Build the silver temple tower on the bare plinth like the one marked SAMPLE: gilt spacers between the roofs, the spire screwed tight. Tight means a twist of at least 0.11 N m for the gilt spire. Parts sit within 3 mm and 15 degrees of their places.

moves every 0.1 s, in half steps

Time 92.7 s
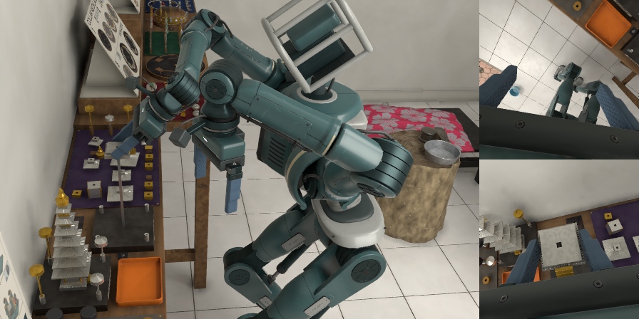C533 R438673512430571490486500599055e483627592 L497651448498600497449502586110e565625436

R500512500
R500510500
hold
hold
hold
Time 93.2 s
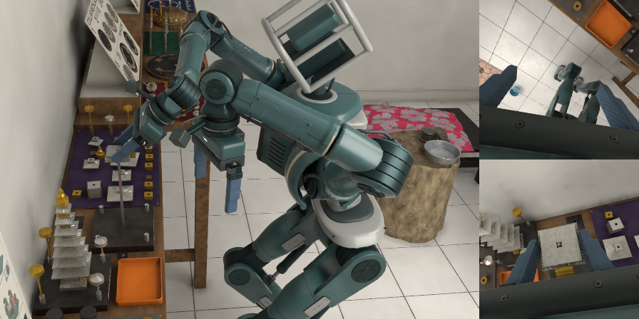C533 R438675512430571490486500599055e483627592 L497651448498600497449502586110e565625436

R500510500
R500526500
R500552500
R500574500
R500590498e486528486
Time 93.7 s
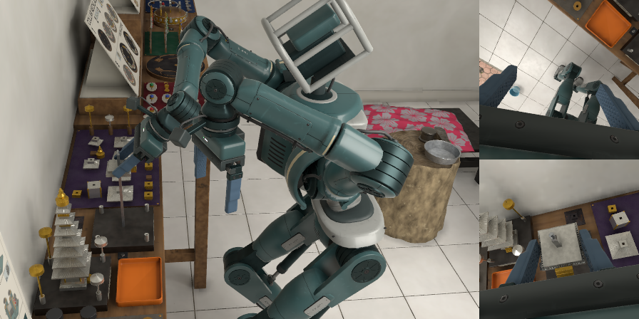C533 R438688512430571490486500599055e481631591 L497651448498600497449502586110e565625436

R500600498e484532482
R498604500e483540479
R498606498e481546479
R498604498e483550475
R498600498e485550476
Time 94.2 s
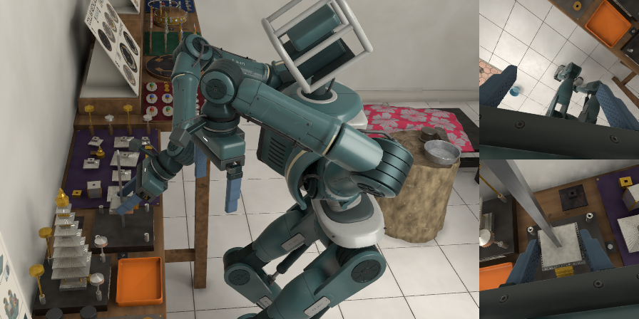C533 R438715512430571490486500599055e476641586 L497651448498600497449502586110e565625436

R498584498e489544480
R498564498e493534481
R498542498
R498524498
hold
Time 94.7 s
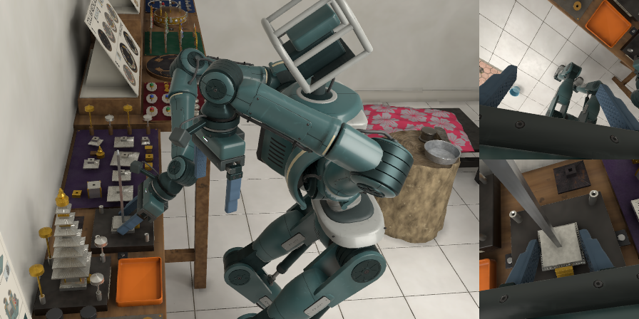C533 R438728512430571490486500599055e474649582 L497651448498600497449502586110e565625436

hold
hold
R498500498498500500515
R500496498498500500514
R508492501
R520488505
